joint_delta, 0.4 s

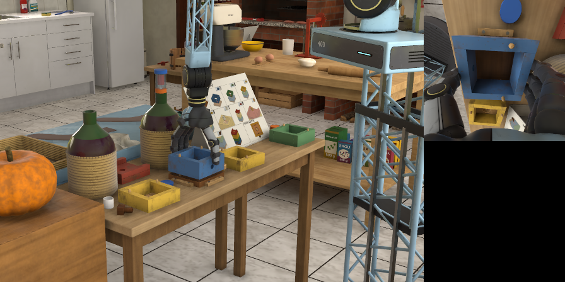R joints 48 67 -7 106 44 10 -33, 397 -466 88, 0 0 -100, 49 -87 0, 134, tips 0 -80 177, 30 77 179, 0 77 179, -30 77 179. Torso joints 779. Base. Camera 1169 1483 752, -38 -88 -28, -92 39 1

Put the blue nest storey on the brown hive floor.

R505510506493499494498485t500531503i500482502m500482502r500482502 B500500500
